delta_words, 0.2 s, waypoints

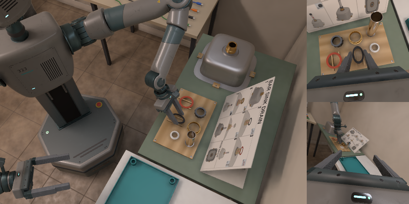R -334 951 264, 96 14 22, 26 -41 -88, 128. L 91 1155 574, 40 88 -24, -50 0 -87, 46. Base. Camera 1194, -2 87 50, 100 2 0

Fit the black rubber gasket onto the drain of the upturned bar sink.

R away 1 tipaway 0 L right 50 up 60 away 60 ccw 7 close 1 B500500500
